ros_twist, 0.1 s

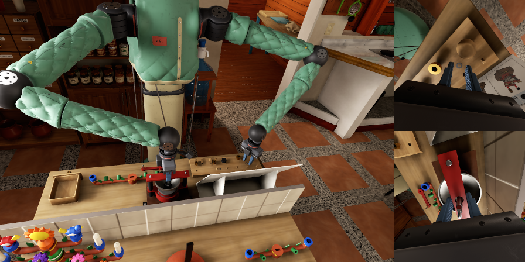R 632 -56 205, 0 0 -100, 100 -1 0, 32. L 471 412 46, 0 0 -100, 87 49 0, 28. Base. Camera 1236 -127 975, -73 21 -65, 21 97 9

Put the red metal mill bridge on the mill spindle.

right_twist: {linear: {x: 0.007, y: 0.002, z: -0.010}, angular: {x: -0.01, y: -0.01, z: 0.09}}
right_gripper: {position: 0.021}
left_twist: {linear: {x: 0.000, y: 0.000, z: 0.000}, angular: {x: 0.00, y: 0.00, z: 0.00}}
left_gripper: {position: 0.028}
cmd_vel: {linear: {x: 0.000, y: 0.000}, angular: {z: 0.00}}
